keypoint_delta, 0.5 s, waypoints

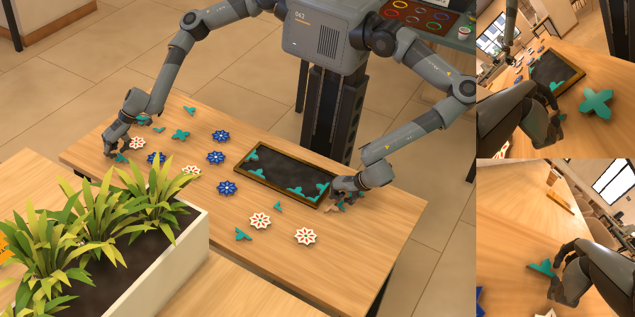R -400 1350 1492, -1 100 0, -82 -1 -58, 6, tips 17 30 108, 25 62 109, 6 44 75, -13 40 66. L 381 1338 1272, 0 100 -1, 82 0 -57, 5, tips 17 -31 108, 25 -61 109, 6 -44 75, -13 -40 67. Base. Camera 1364, 2 67 74, 100 -3 0

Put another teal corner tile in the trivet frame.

R500505500504500503497500498t500500500i500500500m500500499r500500500 L500503500503500498496500503t500500500i500499500m500501499r500500500 B500500500
